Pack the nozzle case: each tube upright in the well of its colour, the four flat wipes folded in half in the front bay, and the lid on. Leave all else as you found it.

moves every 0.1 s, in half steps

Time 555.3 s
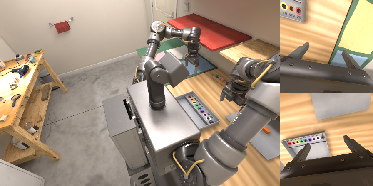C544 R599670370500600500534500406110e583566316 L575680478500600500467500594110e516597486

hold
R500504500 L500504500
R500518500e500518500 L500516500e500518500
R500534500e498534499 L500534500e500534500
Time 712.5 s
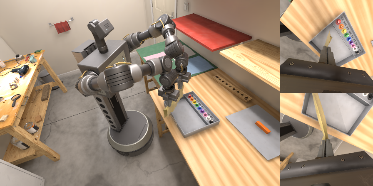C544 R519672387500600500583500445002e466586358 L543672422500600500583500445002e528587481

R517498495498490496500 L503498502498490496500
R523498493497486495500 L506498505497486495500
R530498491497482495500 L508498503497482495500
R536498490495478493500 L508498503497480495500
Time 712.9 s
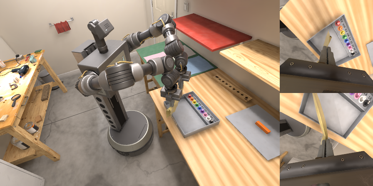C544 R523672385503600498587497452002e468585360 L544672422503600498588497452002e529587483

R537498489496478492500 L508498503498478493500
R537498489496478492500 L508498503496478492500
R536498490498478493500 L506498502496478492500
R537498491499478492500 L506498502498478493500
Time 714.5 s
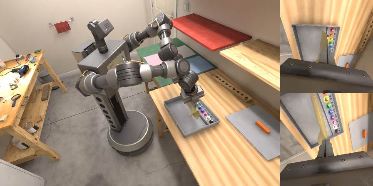C544 R555670380526596504595473515002e475591368 L549670422527596504595473514002e523584476

R538504500502480491500 L508502493502478494500
R534506502502482491500 L507506495503480492500
R526516503502486494500 L505518497503486492500
R516526502501492496500 L506528499501494493500
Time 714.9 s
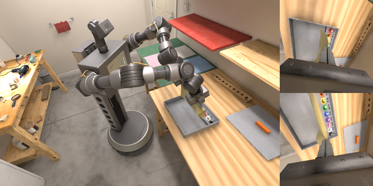C544 R563672380531595510590468528002e478595369 L551672420531595510590467529002e520586470

R512530502501498496500 L506530502
R506528502501500496500 L506526502500500497500
R504518501 L504518501
R500510500 L500512500
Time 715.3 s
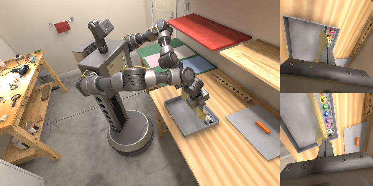C544 R565677380533594511589465529002e479599368 L552677420533594511589465529002e521590469

R500504500
hold
hold
hold
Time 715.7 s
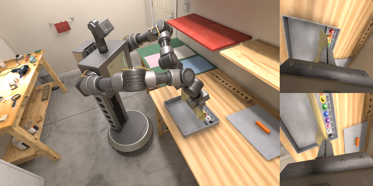C544 R565678380533594511589465529002e479599368 L552678420533594510589465529002e522590469

hold
hold
hold
hold
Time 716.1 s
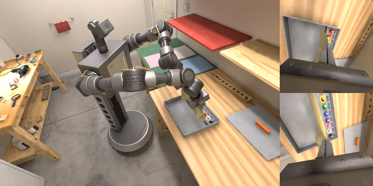C544 R565678380533594511589465529002e479599368 L552678420533594510589465529002e522590469

hold
hold
hold
hold
hold
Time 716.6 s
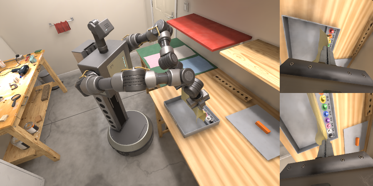C544 R565678380533594511589465529002e479599368 L552678420533594510589465529002e522590469

hold
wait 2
R502504501 L502502501
R504508501 L504508501
R507514501 L507516501
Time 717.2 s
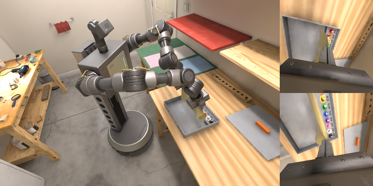C544 R566679380533594511589465529002e480600368 L552679420533594510589465529002e522591469

R510520500 L510522500
R508526499 L510526500
R504530498 L504526498
R491526495499500502500 L491524495500498503500
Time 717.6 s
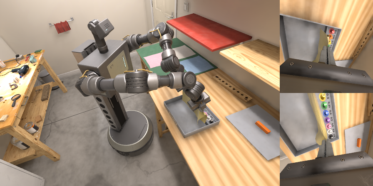C544 R567684380533594511589465529002e481604369 L554684420533594511589465529002e523595469

R479520491499500504500 L479520491499498504500
R469514488498500506500 L469514488498500506500
R466510488497500508500 L466510488497502508500
R467510489498500509500 L465512490498500509500
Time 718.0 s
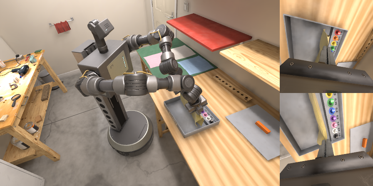C544 R562688378529595510590469530002e480604366 L549688418529595509590469530002e524597467

R467514489498500509500 L469516491498500509500
R470518489497500508500 L472520490497500508500e500506497
R472520490497500508500e497512488 L472520490497500508500
R479516494498500506500e500516490 L479514494498500506500
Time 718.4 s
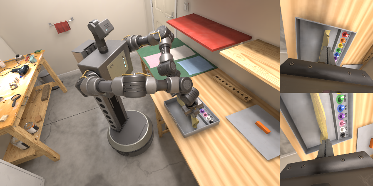C544 R555691376524597508592475530002e478605363 L542691416524597508592475531002e523598467

R488512496499500504500e501514493 L488510496499500504500
R494506498 L494506498
L497502500
hold
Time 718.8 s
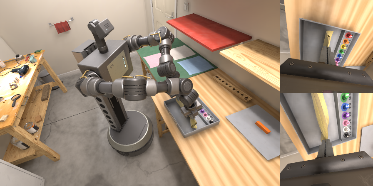C544 R554693375522597507592477530002e478606362 L540693415522597507592477531002e524599466

hold
hold
R503496502 L502498501
R506492502 L506494502
R509486505 L510486503
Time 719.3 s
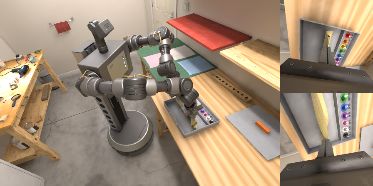C544 R554692375522597507592477530002e479606363 L541693416522597507592477531002e524599466

R513482506 L513480506
R516478505 L515476507
R518474507501500498500 L519476508501500498500
R521472506 L521474506
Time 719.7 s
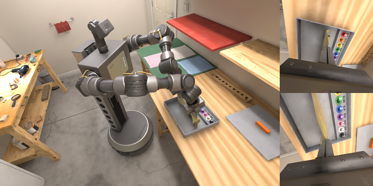C544 R558688377522597508592476530002e480605366 L544688417522597508592477531002e524597468

R521474506500500497500 L521474506500500497500
R521478509500500497500 L523476510
R525480510500500497500 L524480511500500497500
R530486511501500496500 L528486510501500496500
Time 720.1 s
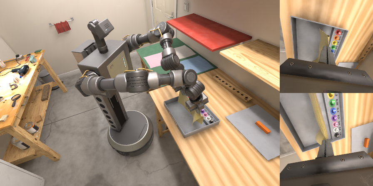C544 R562683378524597508592475530002e482604372 L549683419524597507592475531002e524594470

R530492511502500494500 L530492511502500494500
R527496508502500494500 L528496510504500495500
R522498507501500496500 L522496507502498497500
R515498507 L513498506501500496500
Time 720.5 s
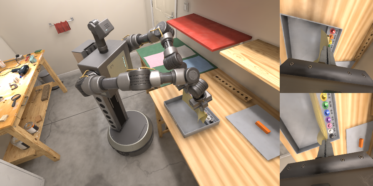C544 R568681380527596509591471530002e485606376 L555682420527596509591472530002e524594471

R509498505 L508498503
R504498501501500498500 L503498502
hold
hold
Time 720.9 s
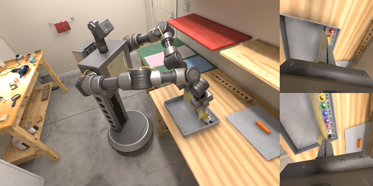C544 R569681381528595510591470530002e485607377 L556681421528596509591470530002e525593471

hold
hold
hold
hold
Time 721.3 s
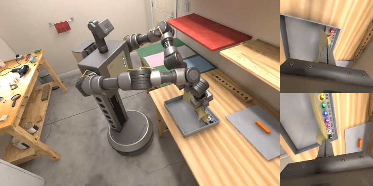C544 R570681381528595510591470530002e485607377 L556681421528596509591470530002e525593471

hold
R500502500 L500504500
R500508500 L500508500
R498516499 L498514499
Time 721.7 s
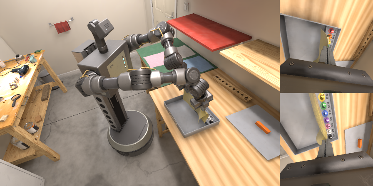C544 R569682381528595510591470530002e485607377 L556682421528596509591470530002e525594471

R496520499 L496520499
R490522497499500502500 L490524497500500503500
R484524495 L484524495
R478522493499500504500 L478522493499500504500
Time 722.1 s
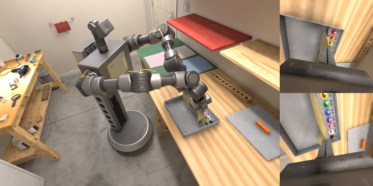C544 R568687380527596509591471530002e485609374 L554687420527596509591472530002e525597470

R475520490499500504500 L473520492
R475520490498500506500 L473520492498500503500
R473520492498500506500 L473522492498500506500e499508494
R473522492498500506500 L475522493498498506500
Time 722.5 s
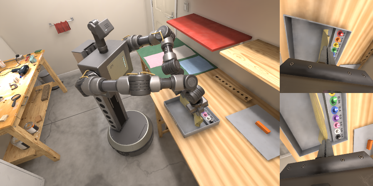C544 R562691378524597508592475530002e483609370 L549691418524597508592475530002e526599469

R475522490499500504500 L476522491498500506500
R476524491499500504500 L476522491498500506500
R476524491498500506500 L476522491498500506500
R476524491 L475524493499500504500
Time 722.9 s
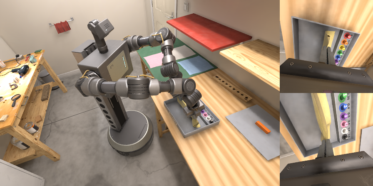C544 R557696376520598507593479531002e482611367 L544696417520598507593479531002e526602468

R477524494499500504500 L475524493499500504500
R477522494499500504500 L476522491499500504500
R476522491498500506500 L478524493498500506500
R476522491 L478524493
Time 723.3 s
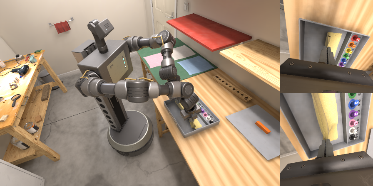C544 R552701375517598506593482531002e481612364 L539701415517598506593482531002e526606466

R478524493499500504500 L478524493498500503500
R478524493499500504500 L476524491499500504500
R476524491498500506500 L476524491498500506500
R476524491496500505500 L476522491498500506500
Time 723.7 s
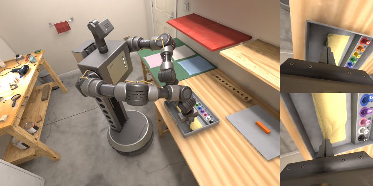C544 R547707373513599505594486531002e480614361 L534707413514599504594486531002e526610465

R478524493496500505500 L477522494498500506500
R479522494499500504500 L479522494
R482518493499500504500 L484518495499500504500
R487512494 L488514496
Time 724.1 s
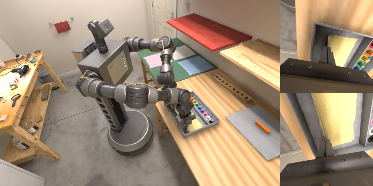C544 R543711371510599504594489531002e479616359 L529711412510599504594489531002e526614464

R491508498 L491508498
hold
hold
hold
R500500500500500500513 L502500501500500500513
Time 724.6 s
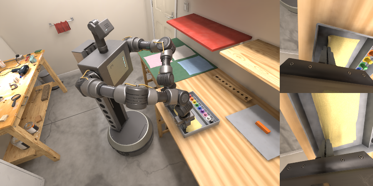C544 R542712371510599503594489531002e479616358 L528712411510599503594490531002e526615463

hold
L500500500
hold
hold
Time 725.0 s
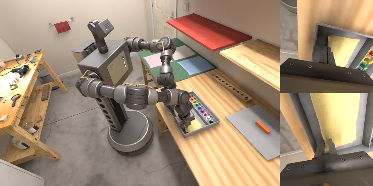C544 R542712371510599503594489531015e479617358 L529712411510599503594490531002e526615463

hold
hold
hold
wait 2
R500496500 L500496500
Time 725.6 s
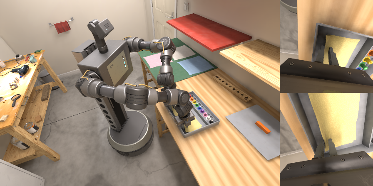C544 R542712371510599503594489531015e479617358 L529712411510599503594490531015e526615463

R500490500499500502500 L500490500
R498478499 L500478500499500502500e499480504
R497466500500500503500 L497466500e498470506
R496456502500502503500 L499456504499502502500
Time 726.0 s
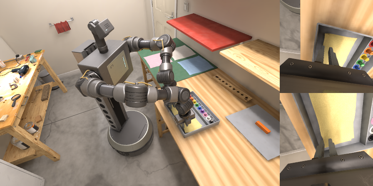C544 R542707371509600503595491531015e479614359 L528707411509600503595491531015e526611464

R493448505499506504500 L502450507499506504500
R491452511499514504500 L510452516499514504500
R488460518499522504500 L517460526498522506500
R483470525498528506500 L524470531498528506500
